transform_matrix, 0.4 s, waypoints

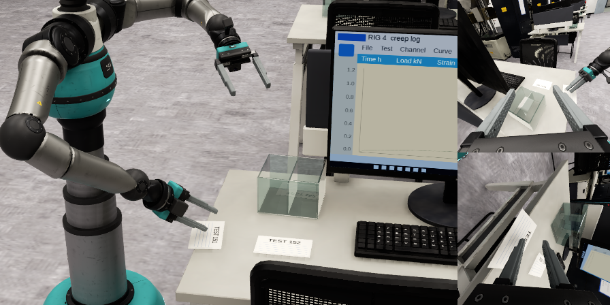R 367 -193 43, 57 55 -62, 45 42 79, 36. L 429 45 287, 48 -77 -43, -87 -49 -9, 80. Camera 728 -1702 927, -18 89 -42, 98 19 -2
right matrix: -0.690 0.451 0.566 0.367 0.724 0.422 0.546 -0.193 0.007 0.786 -0.618 0.043; gripper: 0.036
left matrix: 0.141 -0.866 0.480 0.429 -0.415 -0.492 -0.766 0.045 0.899 -0.091 -0.428 0.287; gripper: 0.080

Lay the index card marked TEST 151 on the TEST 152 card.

right matrix: -0.677 0.173 0.715 0.322 0.736 0.153 0.660 -0.242 0.004 0.973 -0.231 0.037
left matrix: 0.141 -0.866 0.480 0.429 -0.415 -0.492 -0.765 0.045 0.899 -0.091 -0.428 0.287
